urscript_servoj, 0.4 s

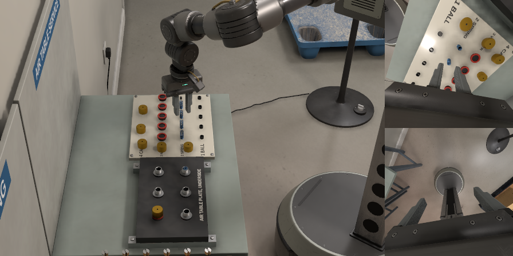R joints 122 10 -84 137 -73 29 -137, 310 -65 1236, 0 0 -100, 0 -100 0, 110. L joints 75 77 -100 94 -66 -5 -106, 386 581 936, 0 0 -100, 52 85 0, 26. Torso joints 869. Camera -546 1775 2088, 47 -62 -63, -80 -60 1
servoj([2.1305, 0.1728, -1.4692, 2.3867, -1.2692, 0.5085, -2.3892]) # right
rq_move(0) # right
servoj([1.3118, 1.3461, -1.7474, 1.6348, -1.1478, -0.0830, -1.8446]) # left
rq_move(194) # left
set_torso([0.869])

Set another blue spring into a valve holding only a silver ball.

servoj([2.1311, 0.1720, -1.4685, 2.3859, -1.2689, 0.5094, -2.3886]) # right
servoj([1.3148, 1.1432, -1.7518, 1.5998, -1.1597, -0.1156, -1.6786]) # left
